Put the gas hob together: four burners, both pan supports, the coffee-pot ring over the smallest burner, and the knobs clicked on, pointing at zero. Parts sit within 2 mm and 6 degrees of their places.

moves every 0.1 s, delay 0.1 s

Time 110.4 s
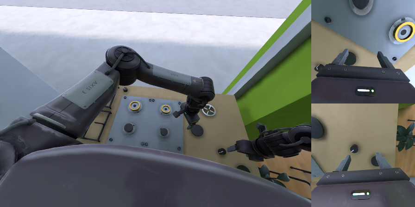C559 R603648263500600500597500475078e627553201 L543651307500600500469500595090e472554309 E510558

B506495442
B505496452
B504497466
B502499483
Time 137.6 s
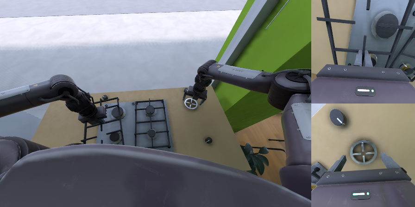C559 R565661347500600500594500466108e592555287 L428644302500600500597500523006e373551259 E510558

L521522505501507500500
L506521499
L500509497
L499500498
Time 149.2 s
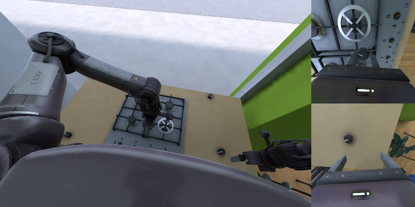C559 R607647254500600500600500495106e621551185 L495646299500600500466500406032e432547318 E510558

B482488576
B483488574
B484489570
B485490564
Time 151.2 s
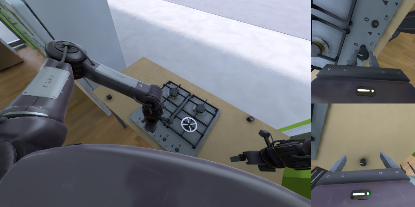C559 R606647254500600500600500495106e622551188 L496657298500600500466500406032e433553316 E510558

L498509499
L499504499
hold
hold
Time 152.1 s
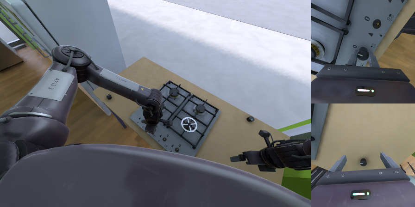C559 R607647254500600500600500495106e623551188 L496662298500600500467500406032e434557316 E510558

L499506500
hold
hold
hold
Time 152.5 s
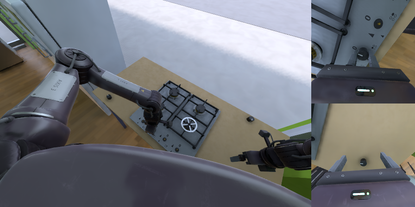C559 R607647254500600500600500495106e623551188 L496664298500600500467500406032e434558315 E510558

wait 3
L499499500
hold
hold
L500504499
L499510499
L499513500
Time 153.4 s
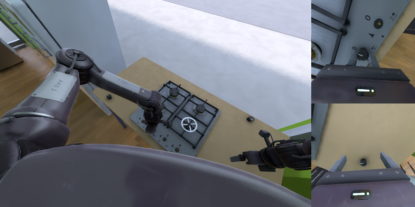C559 R607647254500600500600500495106e623551188 L497665298500600500466500406032e435559316 E510558

L500515500
L500512500
L499507500
L499506500
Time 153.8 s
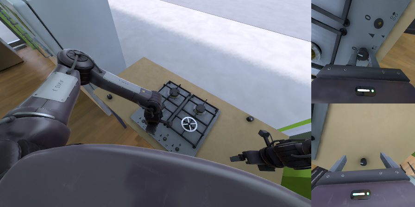C559 R607647255500600500600500495106e623551189 L497666299500600500466500406032e435559316 E510558

hold
hold
L500502500
L500499500
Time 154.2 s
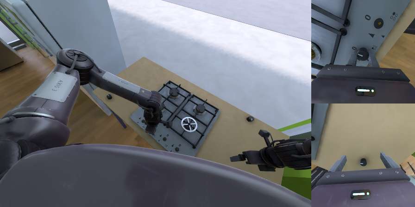C559 R607647255500600500600500495106e623551189 L497666299500600500467500406032e435559316 E510558

L500498500
hold
hold
R499499499500500500460 L500498500500500500516
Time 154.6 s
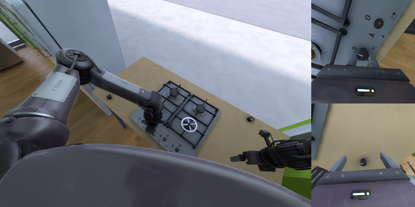C559 R607647254500600500600500495106e623551188 L496666298500600500467500406032e435559315 E510558

R499500499500500500460
R499500499500500500460
hold
hold
R499499499500500500460
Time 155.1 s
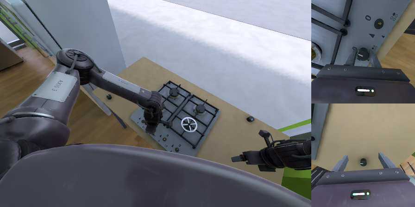C559 R607647254500600500600500495088e623551188 L497665298500600500467500406047e435559315 E510558

R499499499500500500468
hold
hold
hold
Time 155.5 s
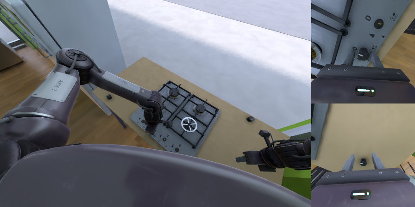C559 R607647254499600500600500495048e623551188 L497665298500600500467500406048e435559315 E510558

R498502493 L499494499
R497506482 L499485499
R496512470501501499500 L492478504500498500500
R494518460e479494467 L479473513500494500500
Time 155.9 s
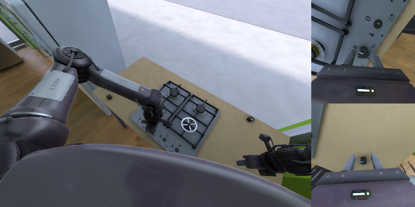C559 R606649249500600500600500494048e621550184 L496661298500600500467500406048e434557315 E510558

R494519462500501500500e481496473 L466477523500489500500
R495517474500501500500 L455488532500484500500
R497512487 L450497537500480500500
L450500538499477500500e459494480
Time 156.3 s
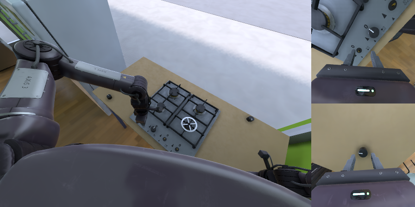C559 R604657236500600500600500493048e613548174 L481653311500600500486500401048e418550312 E510558

L450500538500475500500e465494480
L450499537501475500500
L449499536500475500500
L448500536500475501500
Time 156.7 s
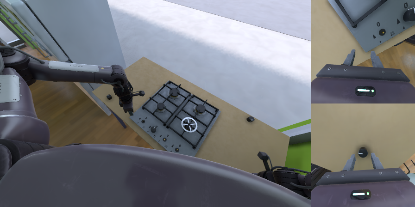C559 R605658235500600500600500493048e613548173 L458653328500600500524500403048e401548302 E510558

L449501537500475501500
L450502537501475500500
R500500500 L450503537501476500500
L450503537500477500500
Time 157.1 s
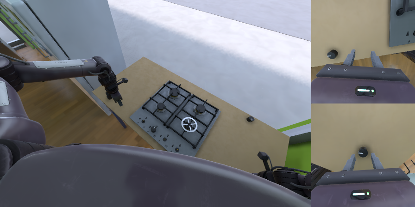C559 R605658235500600500600500493048e613548173 L436654344500600500559500419048e394549296 E510558

L453504535500479500500e506502506
L460505529501485501500
L469505523501490501500
L479507515501494500500
